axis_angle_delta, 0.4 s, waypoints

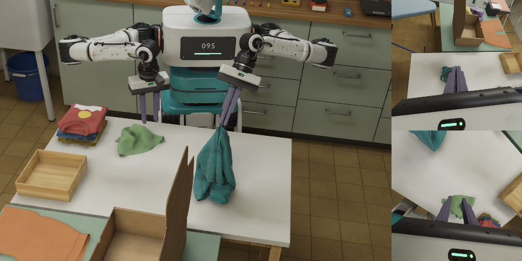R 385 -217 168, 0 0 -100, 27 -96 0, 31. L 548 13 267, 51 -35 -79, -23 -94 27, 3. Base. Camera 1839 -202 1184, -80 8 -59, 7 100 3

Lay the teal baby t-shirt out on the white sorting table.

right position: -1.2 0.3 -0.6; rotation: -0.03 0.00 -1.00 16.2
left position: -10.2 2.3 -10.9; rotation: 0.71 0.70 -0.08 10.4; gripper: 0.0
base: 0.0 0.0 0.0
